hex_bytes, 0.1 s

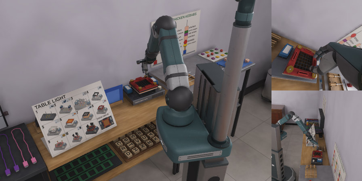R 42 827 1503, 0 100 3, -18 -3 98, 31, tips 15 23 124, 24 70 125, 7 70 125. Base. Camera 1033, -2 54 84, 100 3 0

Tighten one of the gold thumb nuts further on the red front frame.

800800800800800800AD48008008008008008008008008009127FC791
